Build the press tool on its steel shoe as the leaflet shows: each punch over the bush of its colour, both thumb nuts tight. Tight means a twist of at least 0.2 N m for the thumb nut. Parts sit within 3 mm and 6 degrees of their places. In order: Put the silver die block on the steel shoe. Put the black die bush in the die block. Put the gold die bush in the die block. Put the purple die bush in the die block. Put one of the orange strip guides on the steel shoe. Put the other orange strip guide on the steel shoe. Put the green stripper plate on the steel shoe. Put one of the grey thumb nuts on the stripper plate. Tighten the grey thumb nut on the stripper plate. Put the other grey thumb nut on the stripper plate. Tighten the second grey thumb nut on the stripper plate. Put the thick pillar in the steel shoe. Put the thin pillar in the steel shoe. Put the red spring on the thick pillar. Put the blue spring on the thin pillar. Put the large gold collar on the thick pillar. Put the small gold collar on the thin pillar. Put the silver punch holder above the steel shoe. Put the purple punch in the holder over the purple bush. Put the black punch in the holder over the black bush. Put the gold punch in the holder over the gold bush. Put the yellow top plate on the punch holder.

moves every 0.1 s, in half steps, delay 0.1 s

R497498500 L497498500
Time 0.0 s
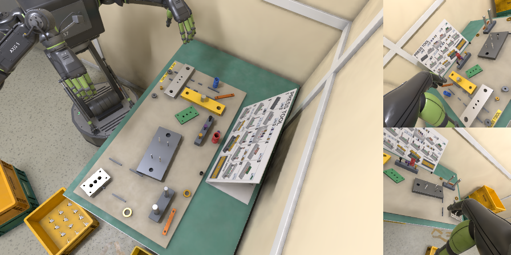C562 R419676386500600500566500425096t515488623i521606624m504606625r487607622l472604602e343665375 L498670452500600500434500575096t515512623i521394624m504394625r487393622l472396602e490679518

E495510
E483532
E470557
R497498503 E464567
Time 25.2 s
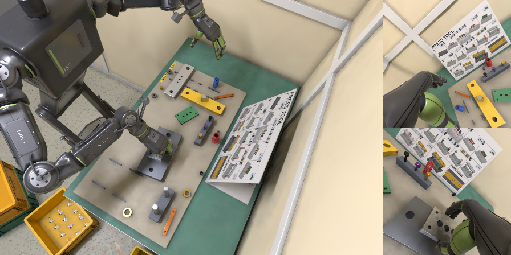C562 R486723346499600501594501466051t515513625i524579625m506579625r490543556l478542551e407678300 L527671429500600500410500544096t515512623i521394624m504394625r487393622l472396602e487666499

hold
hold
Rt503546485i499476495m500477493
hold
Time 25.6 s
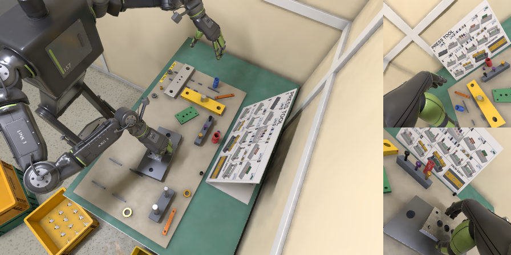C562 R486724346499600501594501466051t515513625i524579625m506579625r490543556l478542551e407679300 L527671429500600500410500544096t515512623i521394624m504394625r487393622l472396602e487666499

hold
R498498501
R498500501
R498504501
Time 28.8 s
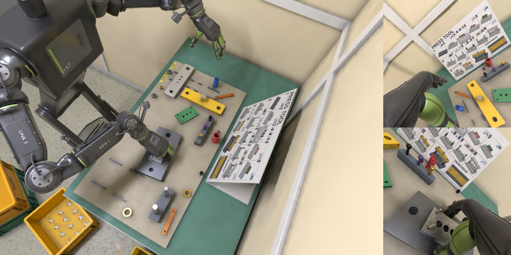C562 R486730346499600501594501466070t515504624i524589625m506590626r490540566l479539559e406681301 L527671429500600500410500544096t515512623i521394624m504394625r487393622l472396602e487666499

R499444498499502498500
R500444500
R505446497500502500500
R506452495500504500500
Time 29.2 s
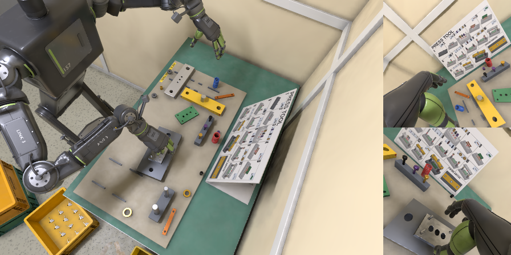C562 R487718346500600500594500465070t515504624i524589625m506590626r490540566l479539559e408677300 L527670429500600500410500544096t515512623i521394624m504394625r487393622l472396602e487666499

R503470496
R499488498
Re504492498
R497498499
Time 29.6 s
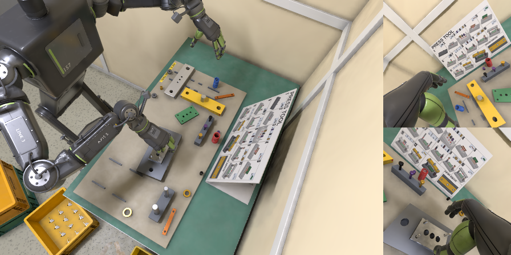C562 R488713345500600500593500464070t515504624i524589625m506590626r490540566l479539559e410675300 L527671429500600500410500544096t515512623i521394624m504394625r487393622l472396602e487666499

hold
hold
Rt500498501i499503501m500494499
Rt500494501i496508501m499477490
Rt500488499i494513499m499459469
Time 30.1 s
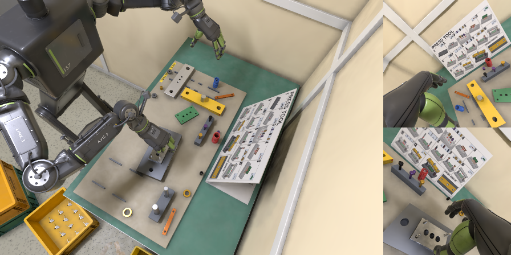C562 R488713345500600500593500463071t515503624i523590625m506588625r490540566l479539559e410674300 L527670429500600500410500544096t515512623i521394624m504394625r487393622l472396602e487666499

Rt500487498i493512498m500464456
Rm501481463
hold
Rm500499493
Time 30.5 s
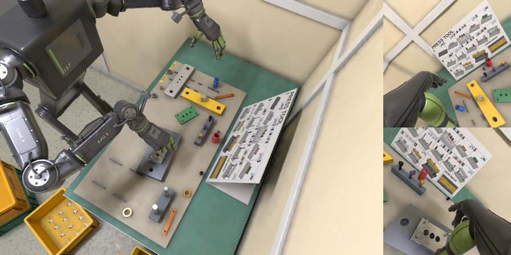C562 R488713345500600500593500463071t515489623i516605624m506544581r490540566l479539559e410674300 L527670429500600500410500544096t515512623i521394624m504394625r487393622l472396602e487666499

Rm500500498
hold
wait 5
R513498491t500516502i500483502
R533500481500498500500
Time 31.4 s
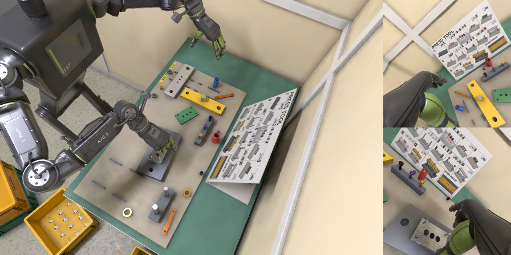C562 R488713345500600500593500463071t515488623i515606624m506543574r490540566l479539559e410674300 L527671429500600500410500544096t515512623i521394624m504394625r487393622l472396602e487666499

R554502473t500514500i500487500
R566504467500496500500t500509499i500490499
R569506468t500511500i500489500
R567508469499498498500t500514500i500487500
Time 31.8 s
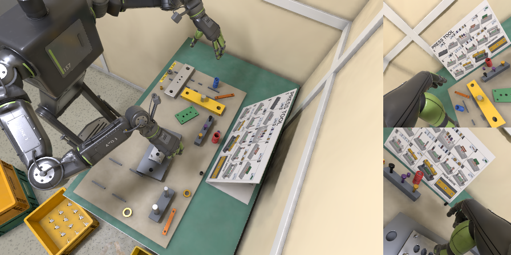C562 R499714340499600500594501465043t515507624i515586625m506543574r490540566l479539559e414673302 L527671429500600500410500544096t515512623i521394624m504394625r487393622l472396602e487666499

R564510471499496498500t500512500i500488500e531492523
R561512470t500509500i500495500e532490524
R556516468499498498500t500507500i500495500
R552522470499496498500t500502500
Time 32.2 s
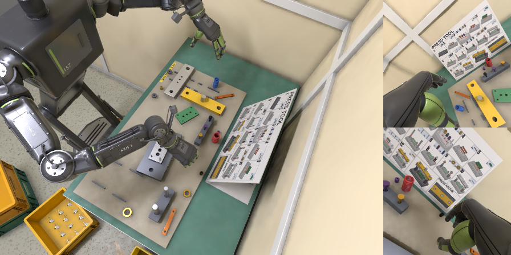C562 R514717333499600500595501467022t515521624i515572625m506543574r490540566l479539559e421671307 L527670429500600500410500544096t515512623i521394624m504394625r487393622l472396602e487666499

R550530471499496498500i500499500
R548540474501496497500t501508498i501491498m500500499r500500499l500500499
R535540481501496497500t500501500i499499500m501500500r500501500l500500501
R523534489499496498500t500507499i500493499m500500499r500500499l500500499
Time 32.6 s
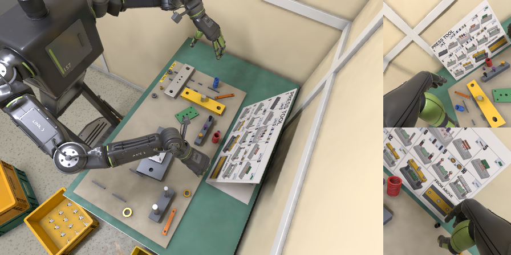C562 R526724327499600500595501470016t515525624i516568625m506543574r490540566l479539559e428672315 L527671429500600500410500544096t515512623i521394624m504394625r487393622l472396602e487666499

R509518496t499497501i499503501m500500501r500500501l500500501
R499504498
Rt500497501
hold
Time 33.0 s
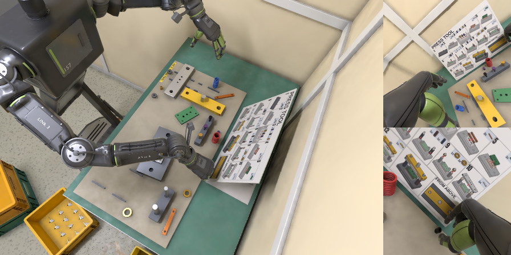C562 R529729326500600500596500472014t515526624i515567625m506543574r490540566l479539560e430674318 L527671429500600500410500544096t515512623i521394624m504394625r487393622l472396602e487666499

R497500499
R500508500r500500499
R501516502
R501518502
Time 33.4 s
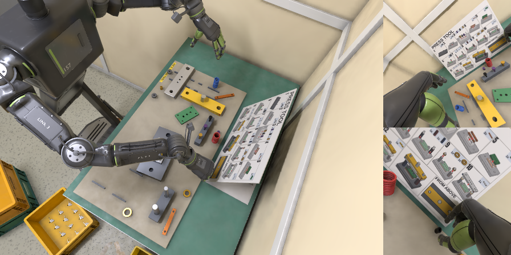C562 R530730325500600500596500472015t515526625i515568626m506543575r490540566l479539560e430674319 L527670429500600500410500544096t515512623i521394624m504394625r487393622l472396602e487666499

R497518499
R496518500
R496518500
R498510501
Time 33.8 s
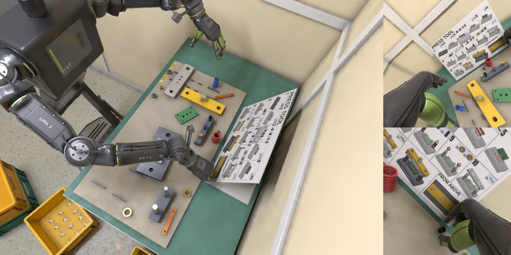C562 R530734326500600500596500472015t515526625i515568626m506543575r490540566l479539560e431676320 L527671429500600500410500544096t515512623i521394624m504394625r487393622l472396602e487666499

hold
hold
hold
R494496496
R493496495
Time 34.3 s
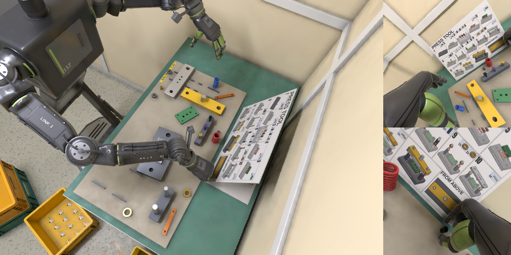C562 R530736326500600500596500472015t515526625i515568626m506543575r490540566l479539560e431677321 L527671429500600500410500544096t515512623i521394624m504394625r487393622l472396602e487666499

hold
hold
hold
Rt500507500i500494500
hold
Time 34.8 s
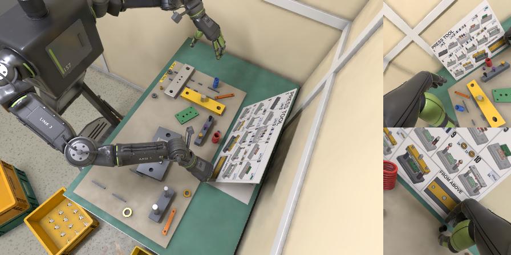C562 R530736325500600500596500472015t515526625i515568626m506543575r490540566l479539560e430677321 L527671429500600500410500544096t515512623i521394624m504394625r487393622l472396602e487666499

R497498499t500506500i500494500
Rt500506500i501494500
Rt500506500i501494500
Rt500504500i501494500
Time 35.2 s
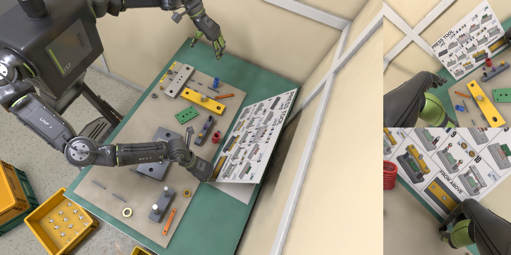C562 R530736325500600500596500472003t515534625i516561626m506543575r490540566l479539560e431677321 L527671429500600500410500544096t515512623i521394624m504394625r487393622l472396602e487666499

Rt501506498i501494498m500500499l500500499
Rt501511496i501489496m500500497r500500497l500500497
Rt502516494i502485494l501500497
Rm500500497r500500497
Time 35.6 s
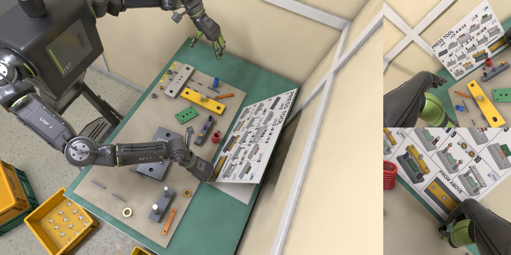C562 R530736325500600500596500472001t515535625i516559626m506543573r490540564l479539558e431677321 L527671429500600500410500544096t515512623i521394624m504394625r487393622l472396602e487666499

Rt501514495i502487495m500500497r500500497l501501497
Rt501509497i502491497m500500497
Rt500508498i501493498m500500497r500500497l500500498
Rm500500497l500500498
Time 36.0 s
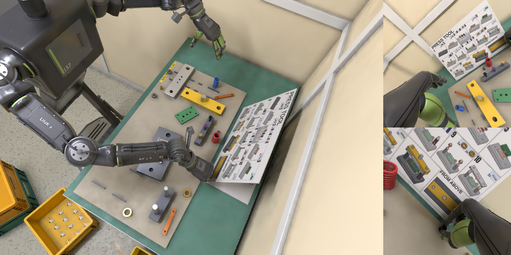C562 R530736325500600500596500472001t515535624i516559626m506544569r490540561l479540555e431677321 L527671429500600500410500544096t515512623i521394624m504394625r487393622l472396602e487666499

Rm500500497r500501498l500501498
R496488500t501508498
R496474500
R492456502
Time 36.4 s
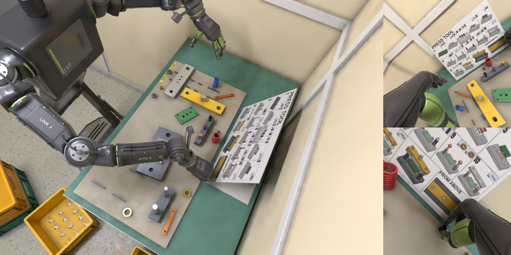C562 R530735325500600500596500472001t515535625i516559626m507544566r490541558l479541553e430677320 L527671429500600500410500544096t515512623i521394624m504394625r487393622l472396602e487666499

R485440505e492474475
R470436511e483474466
R454440520t501509497i501491497m500501499r499501499e474482461
R445452525t502510497i502490497m500501498e471490463
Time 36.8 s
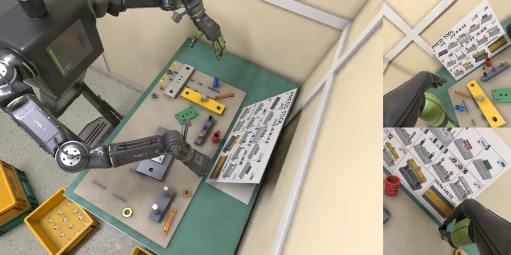C562 R525722327500600500596500472001t515535625i516559626m507544566r490541558l479541553e428672314 L527670429500600500410500544096t515512623i521394624m504394625r487393622l472396602e487666499

R441470525t502511496i502488496r500501499l500501499e469498469
R439482526501502502500t501513496i502487496m500500498r500501498e470502475
R438492528501504502500t501514496i502485495l500501499e471506478
R435494530501504502500t502515495i503484494l500500499e471508478
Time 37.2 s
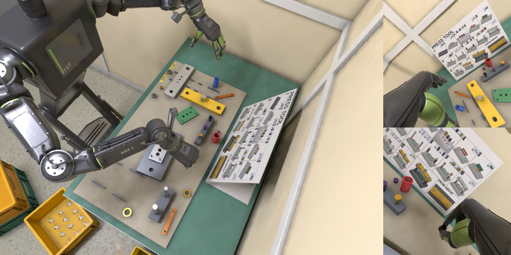C562 R513716333500600500596500471001t515536624i516559626m507545564r490542557l478542552e420671307 L527670429500600500410500544096t515512623i521394624m504394625r487393622l472396602e487666499

R431494532501504502500r500501499e471508481
R429494533500506500500e471508483
R431498532t501516495
R435508527501504502500
